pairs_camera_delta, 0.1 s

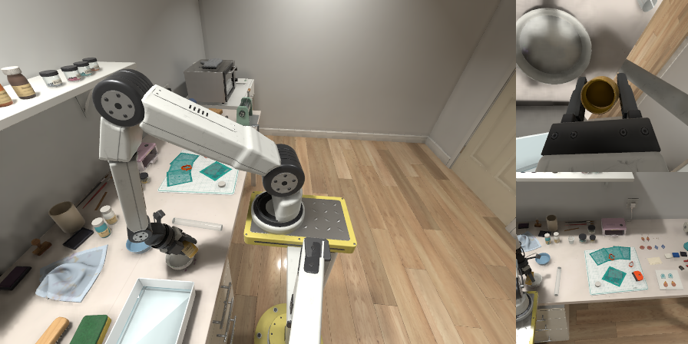R -225 238 714, 42 50 76, 69 -72 9, 38. Camera 1459, 0 -79 -61

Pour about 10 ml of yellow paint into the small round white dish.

position x=+0 y=+6 z=-1 rotation rx=-4.2 ry=+5.0 rz=-6.9 grip=-4
